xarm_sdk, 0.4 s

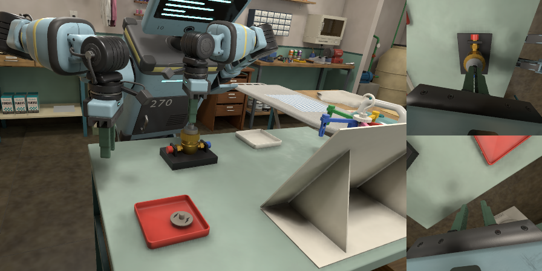R 520 -381 119, 0 0 -100, 86 -51 0, 30. L 436 -110 136, 0 1 -100, -95 31 0, 4. Base. Camera 1120 -550 411, -75 54 -37, 55 83 10
right.set_servo_cartesian([519.7, -380.7, 118.5, -180.0, 0.3, 59.6])
right.set_gripper_position(232)
left.set_servo_cartesian([436.4, -109.7, 136.1, 179.9, 0.4, -108.3])
left.set_gripper_position(35)
base.move(0.0, 0.0, 0.0)

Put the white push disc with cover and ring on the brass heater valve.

right.set_servo_cartesian([519.8, -380.7, 118.5, -180.0, 0.3, 59.6])
left.set_servo_cartesian([435.7, -109.7, 127.9, 179.9, 0.4, -108.3])
left.set_gripper_position(0)
base.move(-0.1, 0.1, 0.0)
